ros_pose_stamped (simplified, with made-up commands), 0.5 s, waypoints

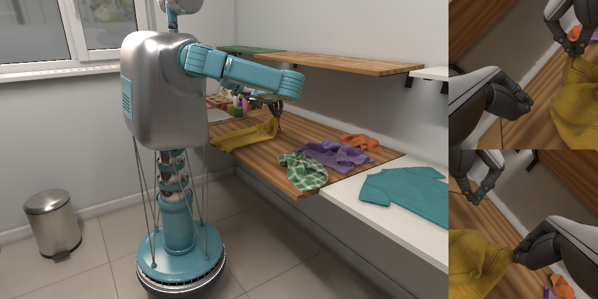R 541 -75 907, 35 11 -93, 89 27 36, 0, tips 15 38 124, 21 50 125, 5 48 125. L 542 74 909, 35 -11 -93, -89 27 -37, 0, tips 12 -43 122, 22 -48 125, 2 -51 126. Base. Camera -348 -1116 1328, 45 79 -41, 87 -50 -2
right_pose: {position: {x: 0.5411, y: -0.0747, z: 0.9074}, orientation: {x: 0.584, y: 0.791, z: 0.148, w: 0.110}}
right_gripper: {position: 0.0000}
right_thumb: {thumb_x: 0.0154, thumb_y: 0.0380, thumb_z: 0.1243}
right_index: {index_x: 0.0213, index_y: 0.0495, index_z: 0.1254}
right_middle: {middle_x: 0.0048, middle_y: 0.0477, middle_z: 0.1252}
left_pose: {position: {x: 0.5424, y: 0.0744, z: 0.9090}, orientation: {x: -0.584, y: 0.790, z: -0.149, w: 0.111}}
left_gripper: {position: 0.0000}
left_thumb: {thumb_x: 0.0121, thumb_y: -0.0429, thumb_z: 0.1223}
left_index: {index_x: 0.0220, index_y: -0.0483, index_z: 0.1250}
left_middle: {middle_x: 0.0022, middle_y: -0.0508, middle_z: 0.1258}
base: {forward: 0.0000, left: 0.0000, turn_left: 0.000}

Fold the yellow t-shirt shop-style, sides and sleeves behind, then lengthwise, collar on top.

right_pose: {position: {x: 0.5189, y: -0.0743, z: 0.9228}, orientation: {x: 0.581, y: 0.785, z: 0.174, w: 0.128}}
right_thumb: {thumb_x: 0.0206, thumb_y: 0.0757, thumb_z: 0.1036}
right_index: {index_x: 0.0181, index_y: 0.0238, index_z: 0.1115}
right_middle: {middle_x: 0.0050, middle_y: 0.0351, middle_z: 0.1175}
left_pose: {position: {x: 0.5206, y: 0.0751, z: 0.9229}, orientation: {x: -0.579, y: 0.786, z: -0.175, w: 0.130}}
left_thumb: {thumb_x: 0.0134, thumb_y: -0.0441, thumb_z: 0.1221}
left_index: {index_x: 0.0231, index_y: -0.0508, index_z: 0.1255}
left_middle: {middle_x: 0.0025, middle_y: -0.0505, middle_z: 0.1253}
